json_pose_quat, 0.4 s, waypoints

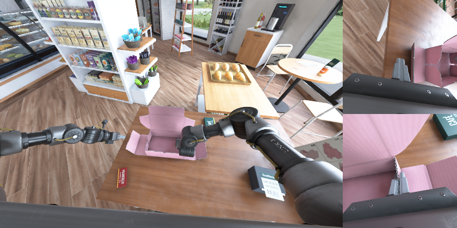R 531 -57 46, 68 0 -73, 0 -100 0, 2. L 517 353 65, 45 -41 -79, -20 -91 36, 0. Base. Camera 126 4 735, 68 4 -73, 6 -100 0
{"right": {"position": [0.531, -0.057, 0.046], "rotation": [0.001, -0.931, -0.001, -0.366], "gripper": 0.002}, "left": {"position": [0.517, 0.353, 0.065], "rotation": [0.205, 0.944, -0.053, 0.251], "gripper": 0.000}, "base": [0.000, 0.000, 0.000]}

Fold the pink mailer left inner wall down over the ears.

{"right": {"position": [0.533, -0.055, 0.037], "rotation": [0.003, -0.933, -0.004, -0.360], "gripper": 0.000}, "left": {"position": [0.534, 0.314, 0.038], "rotation": [0.219, 0.940, -0.073, 0.250]}}
